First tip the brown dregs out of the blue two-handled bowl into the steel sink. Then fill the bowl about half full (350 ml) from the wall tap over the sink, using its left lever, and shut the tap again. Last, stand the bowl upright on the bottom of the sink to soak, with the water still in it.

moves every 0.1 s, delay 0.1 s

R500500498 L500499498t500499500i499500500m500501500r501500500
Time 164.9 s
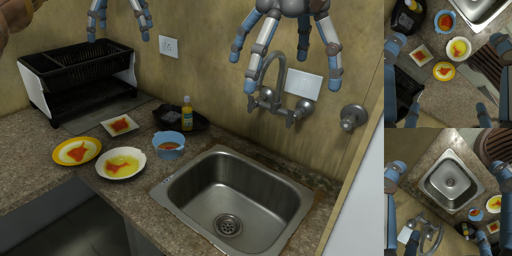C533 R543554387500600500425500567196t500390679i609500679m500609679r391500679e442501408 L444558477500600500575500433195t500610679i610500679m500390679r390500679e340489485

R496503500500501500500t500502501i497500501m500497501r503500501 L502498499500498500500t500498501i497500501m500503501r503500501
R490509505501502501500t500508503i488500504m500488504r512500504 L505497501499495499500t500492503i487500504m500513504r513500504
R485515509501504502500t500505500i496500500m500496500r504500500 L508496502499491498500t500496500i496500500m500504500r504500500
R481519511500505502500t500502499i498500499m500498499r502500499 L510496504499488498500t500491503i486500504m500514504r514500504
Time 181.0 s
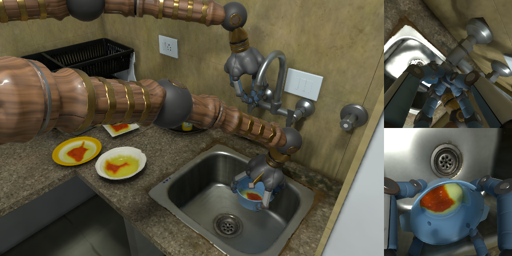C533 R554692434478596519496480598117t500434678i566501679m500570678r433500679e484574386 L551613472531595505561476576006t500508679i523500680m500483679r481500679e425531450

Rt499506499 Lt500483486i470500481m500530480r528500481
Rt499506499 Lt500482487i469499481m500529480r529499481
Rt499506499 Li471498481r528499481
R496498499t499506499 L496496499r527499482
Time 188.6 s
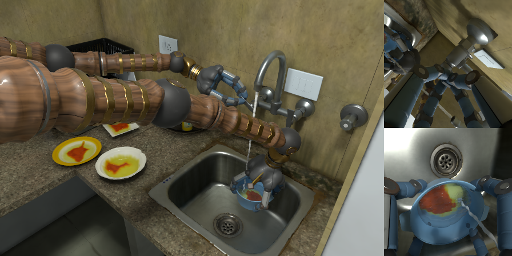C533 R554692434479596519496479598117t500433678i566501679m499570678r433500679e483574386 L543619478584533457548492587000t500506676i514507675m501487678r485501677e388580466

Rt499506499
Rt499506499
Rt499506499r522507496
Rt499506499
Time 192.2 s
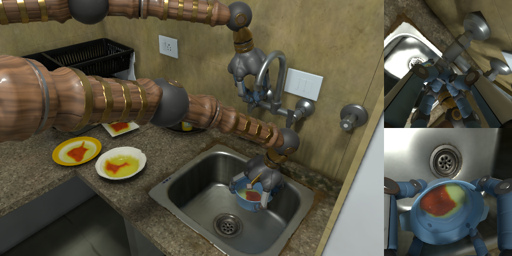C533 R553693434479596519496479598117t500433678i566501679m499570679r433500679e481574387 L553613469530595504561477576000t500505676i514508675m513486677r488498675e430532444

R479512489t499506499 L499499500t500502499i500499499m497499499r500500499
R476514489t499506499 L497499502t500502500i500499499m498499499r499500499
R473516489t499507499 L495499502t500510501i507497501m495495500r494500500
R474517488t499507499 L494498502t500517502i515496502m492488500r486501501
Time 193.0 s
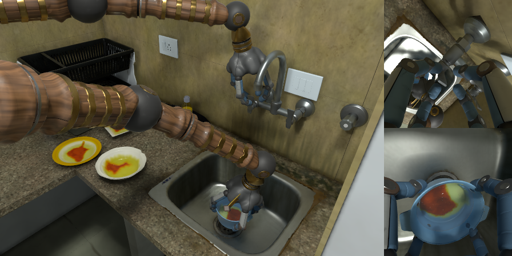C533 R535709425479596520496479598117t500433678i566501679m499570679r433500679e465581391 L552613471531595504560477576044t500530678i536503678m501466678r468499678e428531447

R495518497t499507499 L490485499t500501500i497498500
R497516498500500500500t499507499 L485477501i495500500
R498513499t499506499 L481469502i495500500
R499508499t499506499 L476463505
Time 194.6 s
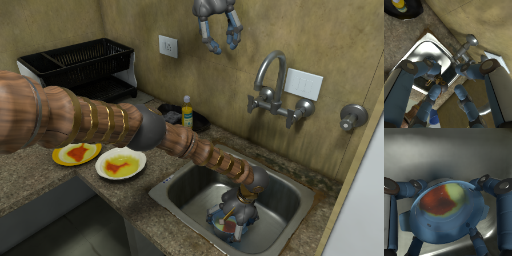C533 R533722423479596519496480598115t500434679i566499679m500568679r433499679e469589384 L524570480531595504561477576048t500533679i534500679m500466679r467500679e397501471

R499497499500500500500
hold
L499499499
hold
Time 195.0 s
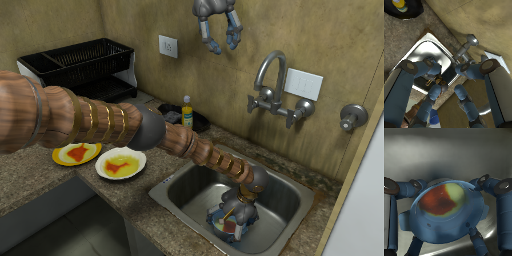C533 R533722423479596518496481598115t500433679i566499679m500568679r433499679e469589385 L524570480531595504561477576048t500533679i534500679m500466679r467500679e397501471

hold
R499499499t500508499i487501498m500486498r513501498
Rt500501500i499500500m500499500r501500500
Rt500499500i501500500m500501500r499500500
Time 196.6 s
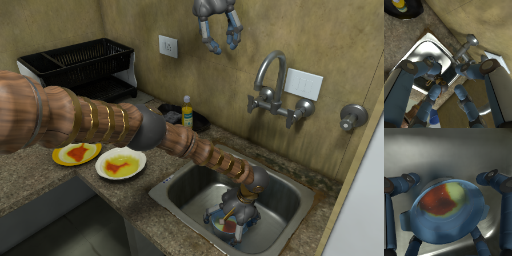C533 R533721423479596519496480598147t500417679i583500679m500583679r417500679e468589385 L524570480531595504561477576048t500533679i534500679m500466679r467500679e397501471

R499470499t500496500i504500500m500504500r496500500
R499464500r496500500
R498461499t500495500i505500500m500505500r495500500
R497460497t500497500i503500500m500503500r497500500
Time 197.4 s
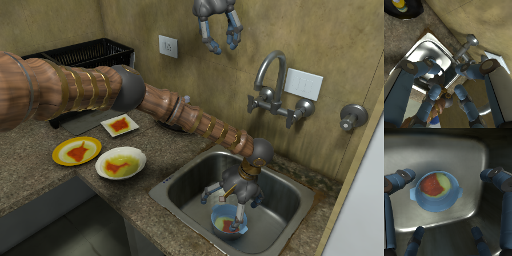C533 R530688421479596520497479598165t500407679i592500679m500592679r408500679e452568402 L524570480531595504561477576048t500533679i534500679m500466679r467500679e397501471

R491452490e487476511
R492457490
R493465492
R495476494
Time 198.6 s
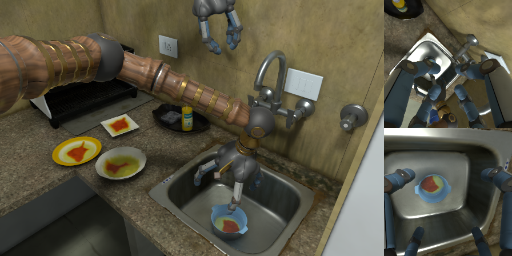C533 R526664416479596519496480598166t500407679i592500679m500592679r407500679e444556407 L524570480531595504561477576048t500533679i534500679m500466679r467500679e397501471

hold
hold
hold
hold
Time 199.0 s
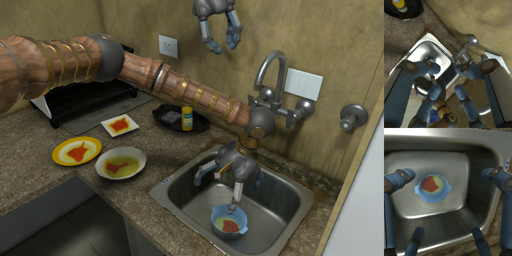C533 R526665416478596519496480598166t500407679i592500679m500592679r407500679e445556407 L524570480531595504561477576048t500533679i534500679m500466679r467500679e397501471

hold
hold
hold
hold
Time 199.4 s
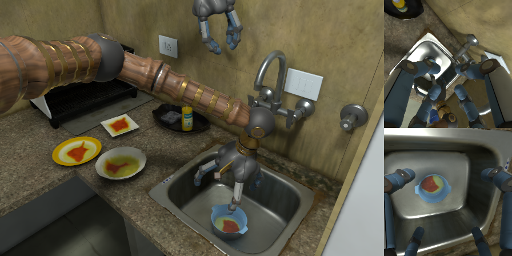C533 R526665416478596519496480598166t500407679i592500679m500592679r407500679e445556407 L524570480531595504561477576048t500533679i534500679m500466679r467500679e397501471

hold
hold
hold
hold
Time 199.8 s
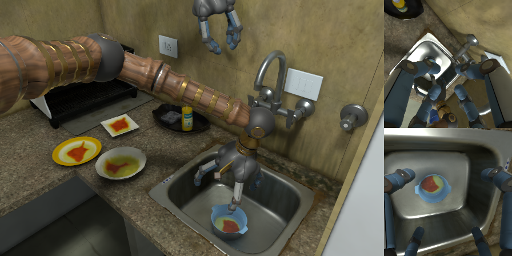C533 R526665416478596519496480598166t500407679i592500679m500592679r407500679e445556407 L524570480531595504561477576048t500533679i534500679m500466679r467500679e397501471

hold
hold
hold
hold
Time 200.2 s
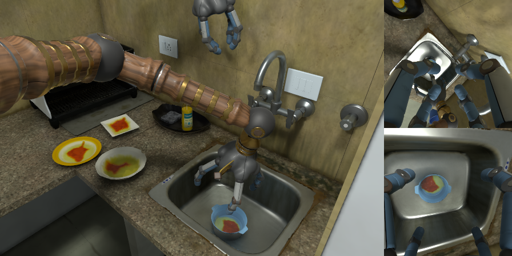C533 R526665416478596519496480598166t500407679i592500679m500592679r407500679e445556407 L524570480531595504561477576048t500533679i534500679m500466679r467500679e397501471

done
